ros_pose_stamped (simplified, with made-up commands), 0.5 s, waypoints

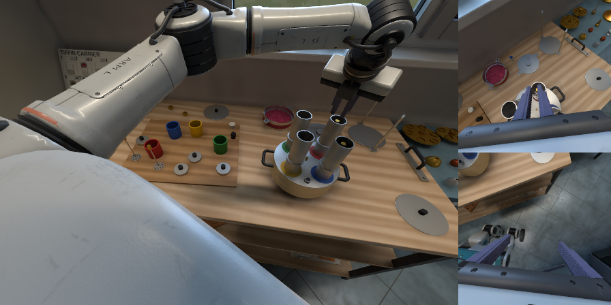R 269 -350 305, 0 0 -100, 0 -100 0, 128. L 658 34 266, 50 -4 -87, -8 -100 0, 16. Base. Head 36 49. Camera 133 45 558, 53 39 -75, 59 -81 0
right_pose: {position: {x: 0.2694, y: -0.3498, z: 0.3048}, orientation: {x: -1.000, y: 0.001, z: 0.000, w: 0.000}}
right_gripper: {position: 0.1280}
left_pose: {position: {x: 0.6579, y: 0.0338, z: 0.2665}, orientation: {x: 0.965, y: -0.038, z: 0.259, w: 0.009}}
left_gripper: {position: 0.0156}
base: {forward: 0.0000, left: 0.0000, turn_left: 0.000}
head: {pan: 0.630, tilt: 0.849}

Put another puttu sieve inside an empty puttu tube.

right_pose: {position: {x: 0.2694, y: -0.3492, z: 0.3051}, orientation: {x: -1.000, y: 0.001, z: 0.000, w: 0.000}}
left_pose: {position: {x: 0.5490, y: 0.1818, z: 0.2625}, orientation: {x: 0.967, y: -0.067, z: 0.247, w: 0.017}}
left_gripper: {position: 0.0282}
